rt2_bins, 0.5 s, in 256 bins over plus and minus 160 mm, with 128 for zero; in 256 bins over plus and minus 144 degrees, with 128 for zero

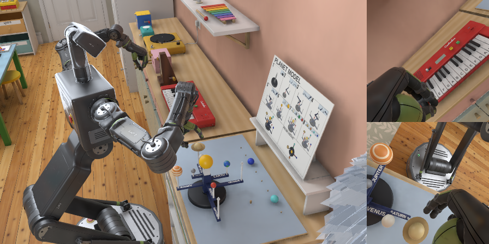R 311 -345 970, 51 -20 -84, -70 46 -54, 56, tips 15 11 124, 23 82 125, 6 82 125, -10 40 66, -21 39 59. L 389 312 1015, 0 0 -100, -91 42 0, 0, tips 15 -43 124, 24 -51 125, 5 -51 125, -10 -41 61, -22 -40 55. Base. Camera -257 -1346 1802, 39 74 -54, 87 -50 -5

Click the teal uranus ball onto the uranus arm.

0 94 137 154 128 128 128 107 128 128 128 128 128 128 128 128 128 128 128 128 128 128 128 128 128 128 128 128 128 254 128 128 128 128 128 128 128 128 128 128 128 128 128 128 128 128 128 128
